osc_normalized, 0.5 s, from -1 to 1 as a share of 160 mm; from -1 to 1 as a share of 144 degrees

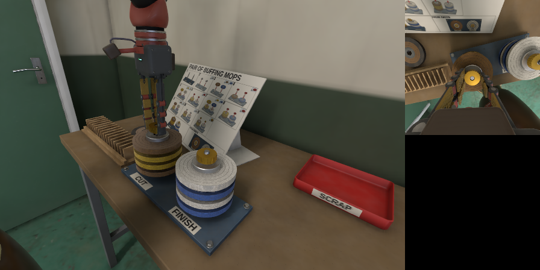R 483 -115 159, 0 0 -100, -64 -77 0, 38. Base. Camera 87 -328 344, 87 21 -44, 25 -97 4

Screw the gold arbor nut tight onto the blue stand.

[-0.003, 0.001, -0.002, 0.001, 0.002, -0.448, 0.57, 0.000, 0.000, 0.000]
